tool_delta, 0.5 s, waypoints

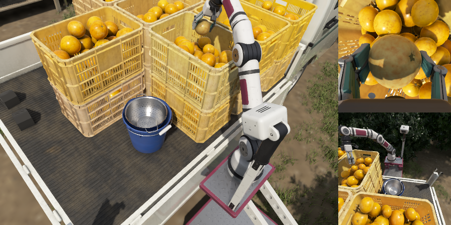R 209 665 1229, -25 94 24, 97 25 4, 82. Camera 1308, 3 74 67, 100 -5 0

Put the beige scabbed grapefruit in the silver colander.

R378356471494494499498
